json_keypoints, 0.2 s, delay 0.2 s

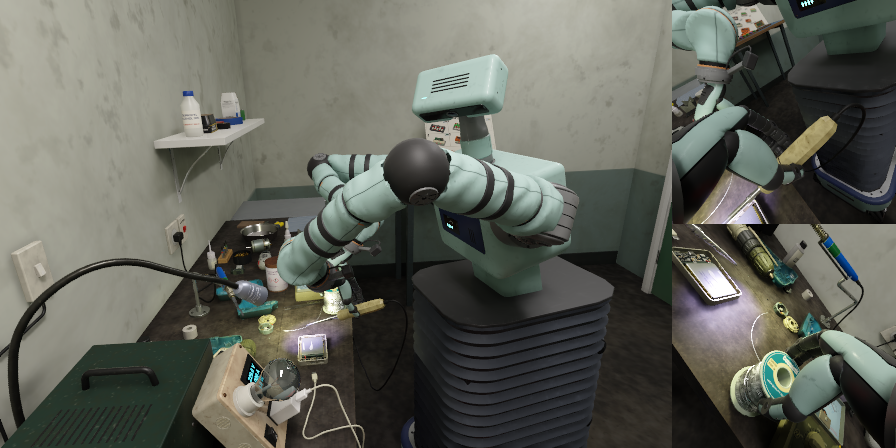R 418 -115 807, -1 -1 -100, 100 -4 -1, 47, tips 13 12 104, 18 71 105, 3 70 105. L 412 80 859, -38 17 -91, 48 88 -3, 16, tips 12 -24 104, 17 -52 105, 4 -52 105. Base. Camera 625 801 1303, -22 -92 -32, -97 25 -5
{"right": {"points": [418.7, -114.5, 926.6, 384.5, -114.0, 806.8, 451.2, -116.4, 806.4], "thumb": [12.7, 11.6, 104.1], "index": [18.3, 71.3, 105.2], "middle": [3.4, 70.4, 105.2]}, "left": {"points": [457.7, 59.2, 967.7, 421.0, 95.8, 857.9, 403.6, 64.1, 859.2], "thumb": [12.3, -23.5, 104.4], "index": [17.5, -52.2, 105.3], "middle": [3.6, -52.4, 105.5]}, "base": [0.0, 0.0, 0.000]}

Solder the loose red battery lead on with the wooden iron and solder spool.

{"right": {"points": [417.6, -114.1, 923.2, 381.4, -113.5, 803.4, 452.4, -116.1, 803.0], "thumb": [12.9, 8.4, 104.4], "index": [18.0, 73.7, 105.3], "middle": [3.4, 72.7, 105.3]}, "left": {"points": [479.1, 78.1, 973.1, 417.9, 103.3, 872.4, 412.6, 82.3, 872.7], "thumb": [14.8, -50.1, 94.3], "index": [16.6, -36.6, 99.0], "middle": [3.9, -43.8, 102.0]}}
